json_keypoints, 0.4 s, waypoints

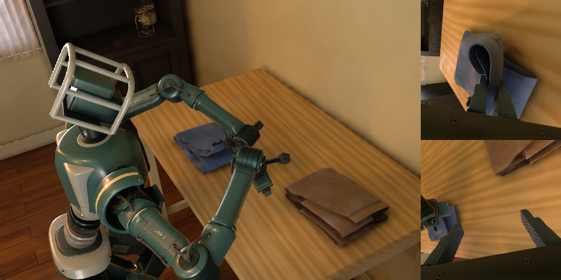R 422 -266 967, 37 46 -81, 0 -87 -50, 90. L 478 59 871, 1 79 -62, 3 -62 -79, 12. Base. Camera -60 -1142 1834, 30 76 -58, 90 -43 -10
{"right": {"points": [377.6, -321.1, 1063.6, 422.3, -218.0, 994.2, 422.1, -313.7, 939.5]}, "left": {"points": [477.1, -35.7, 944.9, 478.3, 48.8, 858.2, 477.4, 68.8, 883.6]}, "base": [0.0, 0.0, 0.000]}

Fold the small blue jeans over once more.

{"right": {"points": [377.6, -321.0, 1063.6, 422.4, -218.0, 994.1, 422.3, -313.8, 939.5]}, "left": {"points": [477.7, -41.6, 938.6, 478.8, 45.6, 855.2, 478.0, 61.8, 876.4]}, "base": [0.0, -0.1, 0.000]}
